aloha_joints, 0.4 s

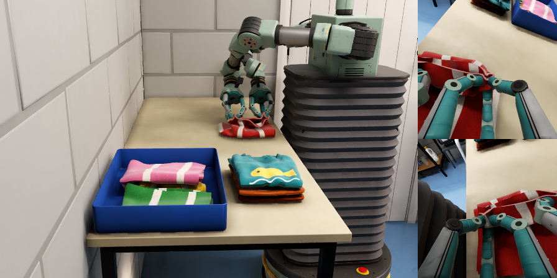R joints 77 41 -111 135 -141 32 -34, 312 13 68, -1 78 -63, 70 -45 -56, 4, tips 0 -10 144, 10 5 143, -9 5 142. L joints 97 -22 -133 74 -117 124 88, 434 22 69, 6 77 -63, 70 42 58, 7, tips 0 9 144, 12 -7 143, -10 -6 141. Torso joints 325. Base. Camera 652 1603 506, -8 -95 -31, -100 8 1
[1.698, -0.393, -2.318, 1.289, -2.042, 2.168, 1.535, 0.05, 0.000, 0.009, 0.144, 0.012, -0.007, 0.143, -0.010, -0.006, 0.141, 1.351, 0.722, -1.936, 2.357, -2.453, 0.552, -0.597, 0.03, 0.000, -0.010, 0.144, 0.010, 0.005, 0.143, -0.009, 0.005, 0.142, 0.325, 0.000, 0.000, 0.000]

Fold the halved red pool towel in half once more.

[1.669, -0.405, -2.320, 1.255, -2.087, 2.215, 1.503, 0.18, 0.000, -0.018, 0.124, -0.021, 0.012, 0.114, 0.016, 0.010, 0.118, 1.330, 0.740, -1.940, 2.349, -2.454, 0.512, -0.609, 0.21, 0.000, 0.017, 0.124, -0.022, -0.013, 0.113, 0.023, -0.013, 0.114, 0.326, 0.000, 0.000, 0.000]
